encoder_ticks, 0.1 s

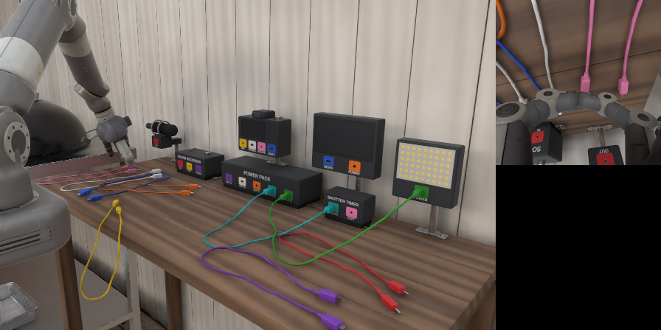R joints -42 44 8 83 -47 51 -16, 586 462 39, 36 -3 -93, 27 96 8, 0, tips 0 -12 158, 30 126 155, 0 8 161, -30 122 159. Torso joints 719. Base. Camera -116 -783 392, 70 67 -25, 69 -72 0
1569,2553,2144,2997,1511,2629,1862,0,0,-12,158,30,126,155,0,8,161,-30,122,159,719,0,0,2048

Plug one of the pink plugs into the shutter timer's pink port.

1567,2557,2145,2985,1511,2638,1857,13,0,-21,157,30,124,156,0,19,160,-30,125,156,719,0,0,2048
